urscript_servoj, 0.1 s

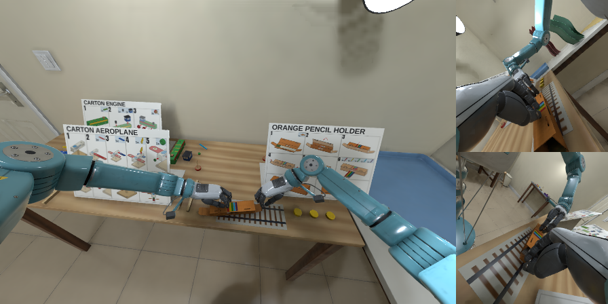R joints 50 33 -48 83 91 -74 -69, 474 -122 38, -2 14 -99, -13 98 14, 1, tips 15 38 124, 21 55 125, 4 55 125. L joints 91 34 -127 92 28 25 41, 453 32 54, 5 -50 -87, -7 86 -50, 2, tips 15 -38 124, 21 -55 125, 4 -56 125. Torso joints 286. Base. Head 3 41. Camera 160 4 569, 75 4 -66, 5 -100 0
servoj([0.8663, 0.5711, -0.8394, 1.4421, 1.5946, -1.2969, -1.2027]) # right
rq_move(251) # right
set_thumb([0.015, 0.038, 0.124]) # right
set_index([0.021, 0.055, 0.125]) # right
set_middle([0.004, 0.055, 0.125]) # right
servoj([1.5902, 0.6005, -2.2169, 1.6002, 0.4824, 0.4442, 0.7141]) # left
rq_move(249) # left
set_thumb([0.015, -0.038, 0.124]) # left
set_index([0.021, -0.055, 0.125]) # left
set_middle([0.004, -0.056, 0.125]) # left
set_torso([0.286])
set_base([0.000, 0.000, 0.0000])
set_head([0.0496, 0.7195])

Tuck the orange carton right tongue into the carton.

servoj([0.8299, 0.5703, -0.8116, 1.3867, 1.7118, -1.2618, -1.3105]) # right
rq_move(250) # right
set_middle([0.004, 0.056, 0.125]) # right
servoj([1.5888, 0.6006, -2.2165, 1.6004, 0.4826, 0.4426, 0.7134]) # left
rq_move(238) # left
set_thumb([0.015, -0.034, 0.125]) # left
set_base([0.000, 0.000, 0.0001])
